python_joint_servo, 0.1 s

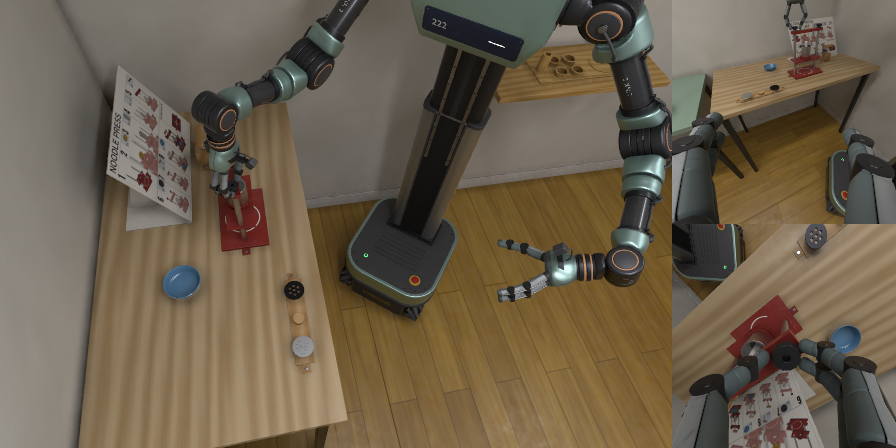R joints 35 17 71 14 -107 -12, 584 -365 273, 0 0 -100, 99 11 0, 31, tips 0 -25 145, 12 24 147, -12 24 147. L joints -7 43 83 112 -73 -13, 445 301 254, 29 -86 -41, -96 -27 -11, 126, tips 0 75 145, 12 -74 147, -12 -74 147. Torso joints 927. Base. Camera 1066 151 1152, -49 -23 -84, -49 87 5
right.servo_j([0.616, 0.291, 1.243, 0.253, -1.865, -0.207])
right.gripper.move(0.031)
right.move_thumb(0.000, -0.025, 0.145)
right.move_index(0.012, 0.024, 0.147)
right.move_middle(-0.012, 0.024, 0.147)
left.servo_j([-0.116, 0.746, 1.443, 1.947, -1.270, -0.226])
left.gripper.move(0.126)
left.move_thumb(0.000, 0.075, 0.145)
left.move_index(0.012, -0.074, 0.147)
left.move_middle(-0.012, -0.074, 0.147)
torso.move(0.927)
base.move(0.000, 0.000, 0.000)

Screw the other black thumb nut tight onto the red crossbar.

right.servo_j([0.623, 0.290, 1.231, 0.251, -1.864, -0.708])
right.gripper.move(0.032)
right.move_index(0.012, 0.023, 0.146)
